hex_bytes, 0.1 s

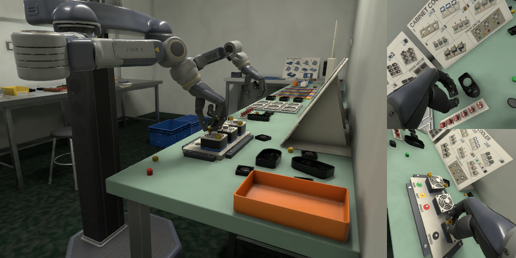R 47 198 764, -1 100 0, 98 1 18, 7, tips 15 36 124, 24 57 125, 5 58 125, -10 42 56, -22 42 51. L 272 169 1209, 0 100 0, -88 0 47, 22, tips 16 -28 125, 24 -65 125, 6 -65 125, -10 -40 66, -22 -40 59. Base. Camera 267, 0 26 97, 100 0 0

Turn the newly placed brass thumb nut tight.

8047FF7FB80680BA34FFF8008008008008008008008008008008008008008008007FC7FF803800800800C59800800800800800800800800800800800800800800800800800800
